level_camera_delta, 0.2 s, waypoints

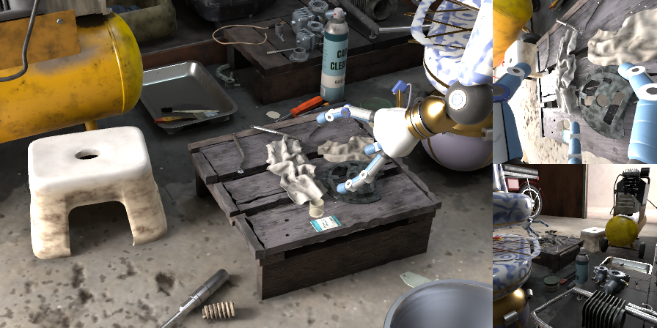R 179 758 1074, -66 64 38, 57 76 -30, 131, tips 0 -74 147, 64 37 147, -64 37 147. Camera 949, 0 59 81, 100 0 0

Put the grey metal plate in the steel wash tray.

R500516499500500500499t500500500i500500500m500500500
